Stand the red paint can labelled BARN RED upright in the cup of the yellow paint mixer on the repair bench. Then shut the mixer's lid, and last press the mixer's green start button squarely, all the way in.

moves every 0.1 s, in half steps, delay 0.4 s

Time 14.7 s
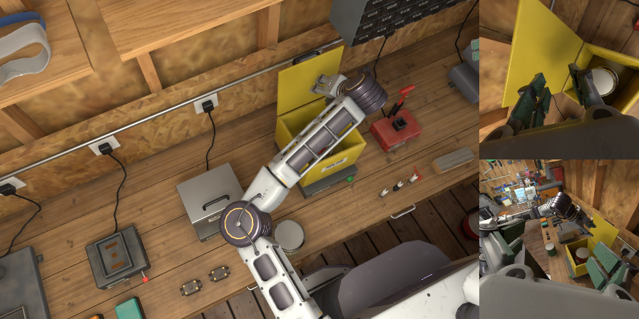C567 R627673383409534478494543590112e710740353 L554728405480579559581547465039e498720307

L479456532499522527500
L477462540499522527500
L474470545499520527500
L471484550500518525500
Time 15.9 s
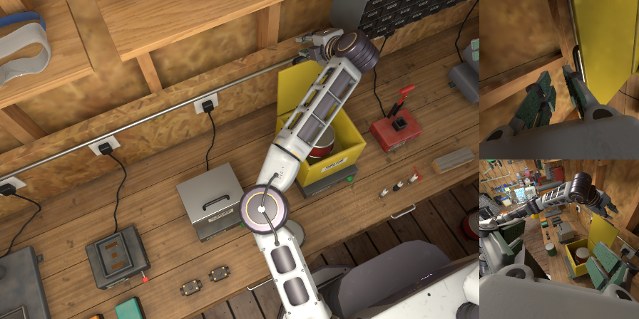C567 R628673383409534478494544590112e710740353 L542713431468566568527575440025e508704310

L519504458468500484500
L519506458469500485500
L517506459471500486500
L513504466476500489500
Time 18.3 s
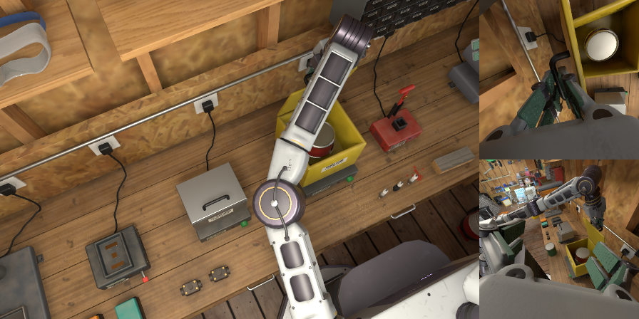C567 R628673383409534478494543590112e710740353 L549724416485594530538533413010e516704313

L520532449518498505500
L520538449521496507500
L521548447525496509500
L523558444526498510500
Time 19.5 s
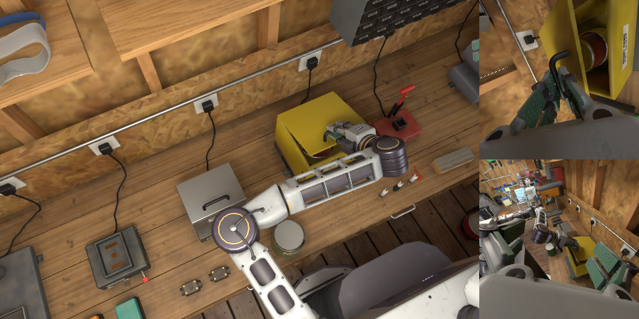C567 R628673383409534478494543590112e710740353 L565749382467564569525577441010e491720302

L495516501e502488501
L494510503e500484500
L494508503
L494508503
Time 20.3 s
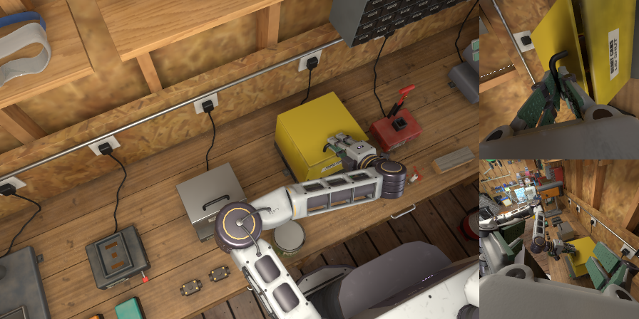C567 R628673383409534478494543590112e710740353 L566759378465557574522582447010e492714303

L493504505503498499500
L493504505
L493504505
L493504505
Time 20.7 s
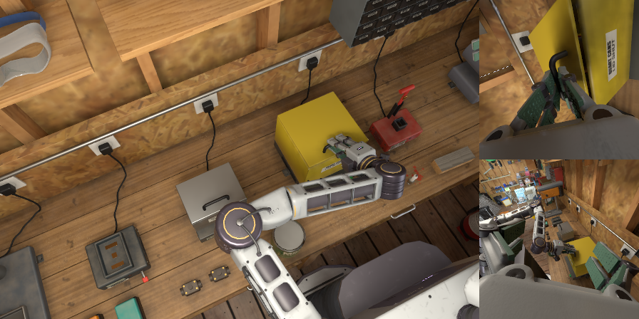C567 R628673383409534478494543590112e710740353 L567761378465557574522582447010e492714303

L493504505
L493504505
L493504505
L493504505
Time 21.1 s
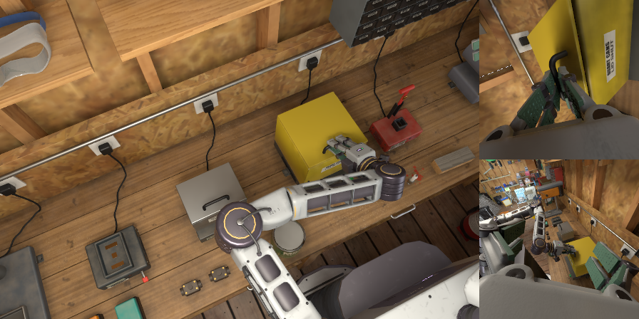C567 R628673383409534478494543590112e710740353 L567762378465557574522582447010e492715303

hold
hold
L493498505501498498514
hold
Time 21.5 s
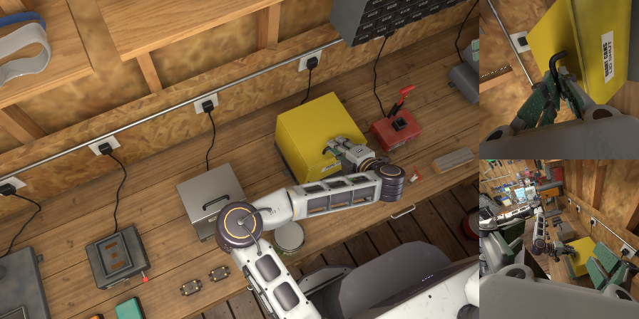C567 R628673383409534478494543590112e710740353 L567763377465557574522582447010e492716303

L494496503
L499490495
L505482482
L511476472
L524470458503500499500e515462506
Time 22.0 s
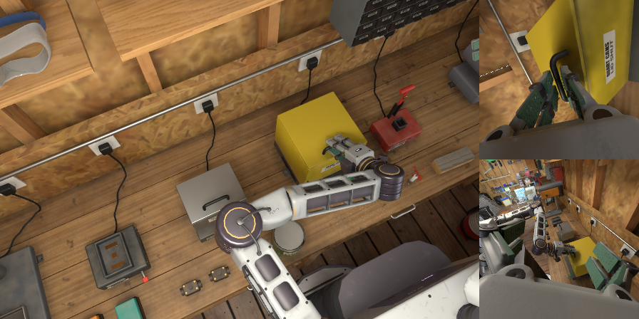C567 R627673383409534478494544590112e710740353 L566763379465557574523582448023e492716303

L538472446504502500489e525434509
L554494441506504501500e547424518
L566522445508504502487e574434528
L570540450511506504500e587452533
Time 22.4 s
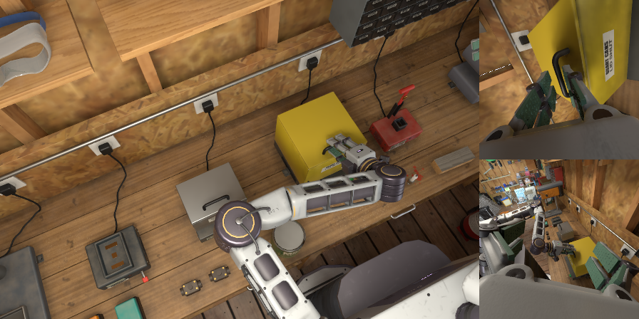C567 R628673383409534478494543590112e710740353 L567760376465557574523582448024e492715303

L567552455512508502495e595462531
L554566471512506502500e599476529
L541582484512506502500e597500528
L527590497512508500500e576530525
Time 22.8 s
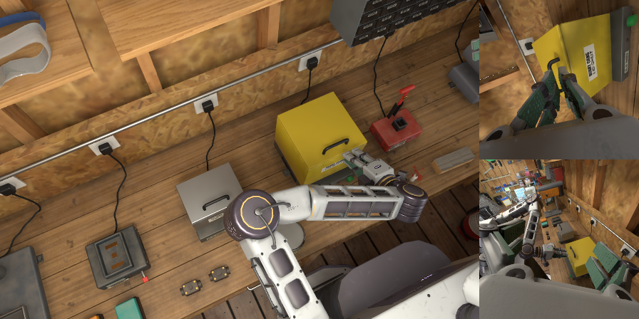C567 R627673383409534478494543590112e710740353 L578760364467553578521585452005e502699307

L518590505512508500500e552550522
L514588508511508501500
L515584506509508500500
L513568505507506499500e526562510
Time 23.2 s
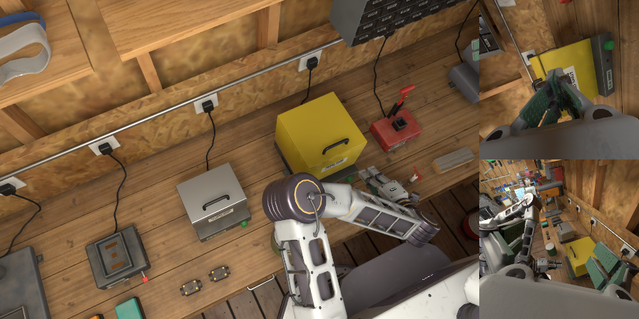C567 R628673383409534478494543590112e710740353 L591776357470544585517590460000e524695313

L510548503504504500500e515552506
L504528500503502499500e505532503
L501514498503502499500
L499506497
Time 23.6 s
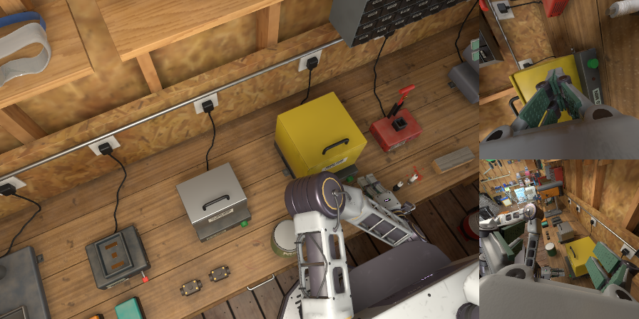C567 R627673383409534478494544590112e710740353 L595796360474536590514593467000e536707317

hold
hold
hold
hold
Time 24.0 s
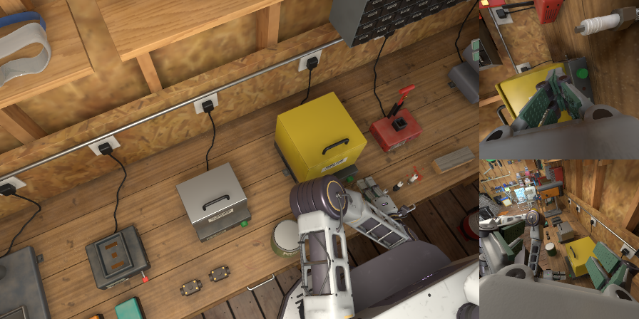C567 R628673383409534478494543590112e710740353 L597804360476533591514594470000e539715318

L498498499
hold
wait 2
L499512497
L498528499
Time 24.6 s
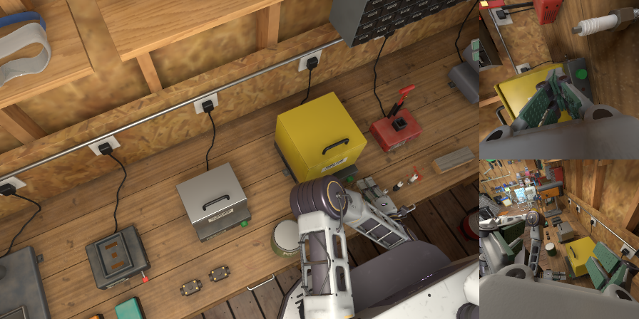C567 R628673383409534478494543590112e710740353 L597804361476533591514594469000e539715318

L498544499e496550500
L498556499e492568498
L495556504e498558496
L493548508e496546495
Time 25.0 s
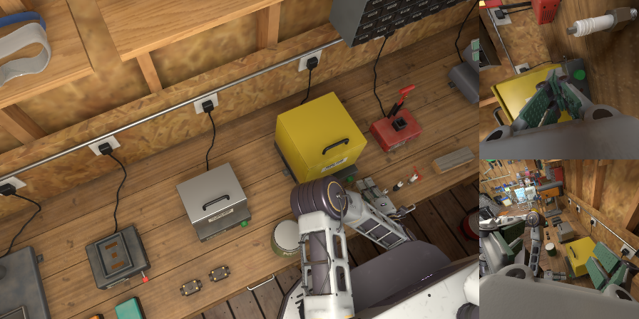C567 R627673383409534478494543590112e710740353 L597807361476533591514594469000e539716318

L492530514e490528497
L489508519
L487498518
L490498513
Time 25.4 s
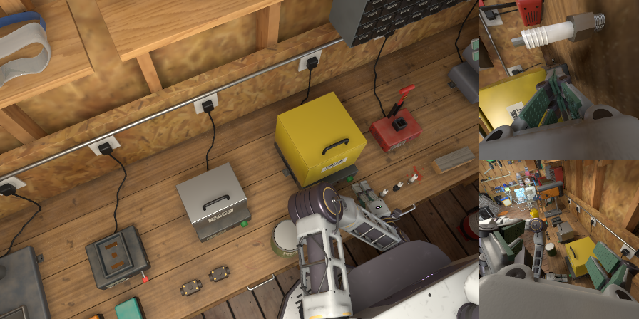C567 R627673383409534478494543590112e710739353 L596819362476533591514594470000e539727318

L492496509
L492496509
L494496510
L494496510
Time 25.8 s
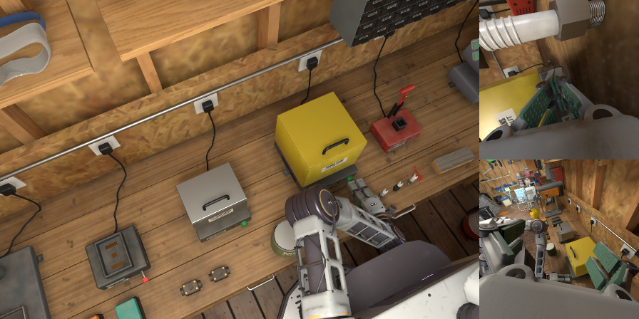C567 R628673383409534478494544590112e710740353 L594822366476533591514594470000e537731318

hold
hold
L493496508
hold
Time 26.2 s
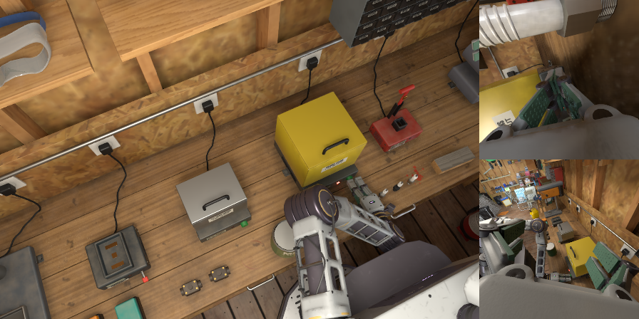C567 R628673383409534478494543590112e710740353 L594822368476533591514594469000e536730318

L499496497
L505494482502502501510
L515480465502502501507
L521460450500500500521
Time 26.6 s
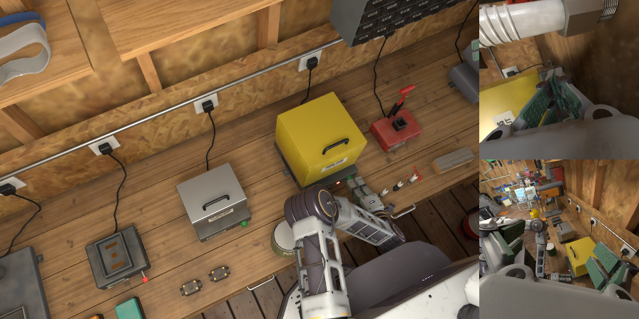C567 R628673383409534478494543590112e710740353 L594822368476534591514594469000e536730318

L520434456
L513412473500500500540
L508404482502500501533
L504406484502500501539
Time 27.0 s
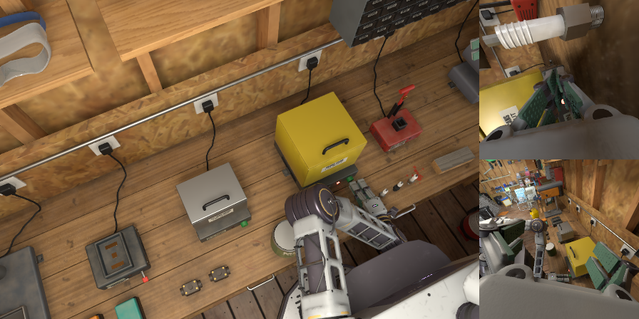C567 R627673383409534478494544590112e710740353 L596819363476533591514594469004e537730318

L504424489
L503442490500498500507
L502462492
L500476496
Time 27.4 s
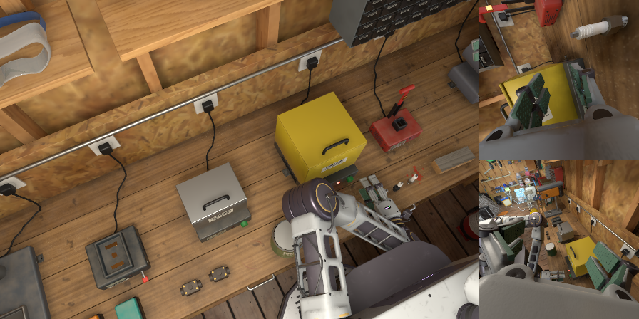C567 R628673383409534478494543590112e710740353 L599801357477533591513594469059e535720318

L499486497
L499494497
hold
hold
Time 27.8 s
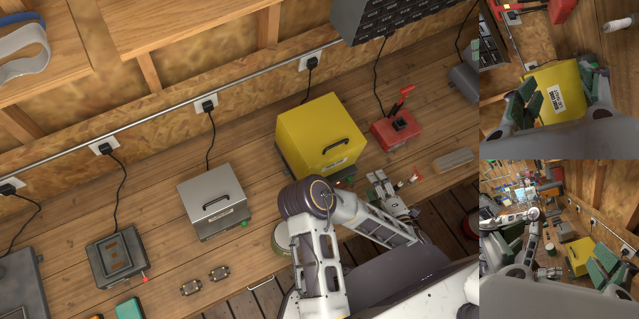C567 R627673383409534478494543590112e710740353 L599790355476534591514594469075e532713318

hold
hold
hold
hold
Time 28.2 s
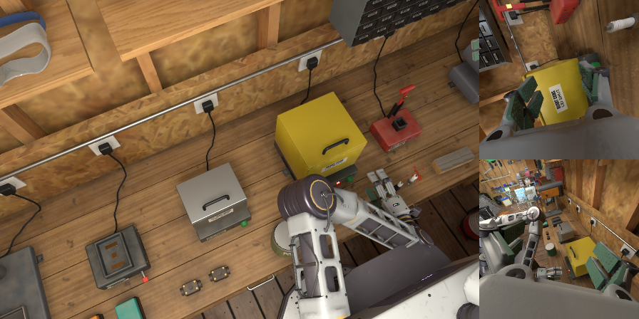C567 R627673383409534478494543590112e710740353 L599789356476534591514594469075e531712318

hold
hold
hold
hold
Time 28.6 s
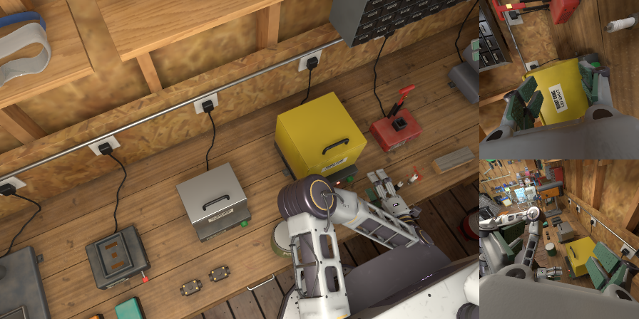C567 R628673383409534478494543590112e710740353 L599789356476533591514594469075e532712318

hold
hold
hold
hold
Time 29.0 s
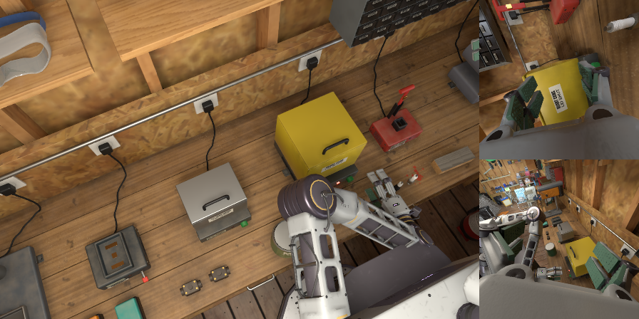C567 R628673383409534478494543590112e710740353 L599789356476533591514594469075e532712318

hold
hold
hold
hold
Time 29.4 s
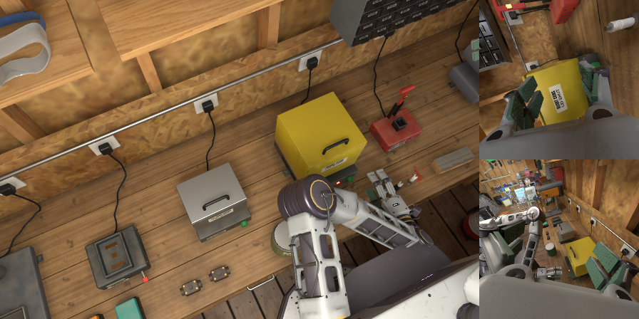C567 R628673383409534478494543590112e710740353 L599789356476533591514594469075e532712318

hold
hold
hold
hold
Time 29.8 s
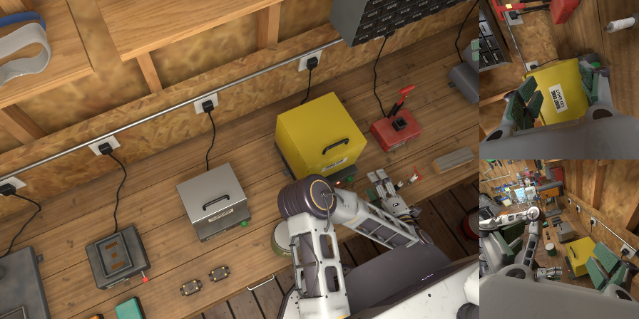C567 R628673383409534478494543590112e710740353 L599789356476533591514594469075e532712318

hold
hold
hold
hold
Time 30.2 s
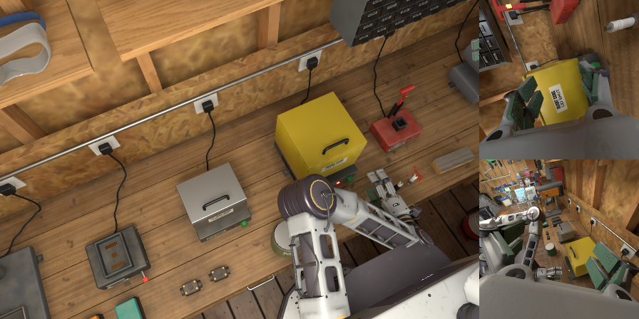C567 R628673383409534478494543590112e710740353 L599789356476533591514594469075e532712318

done
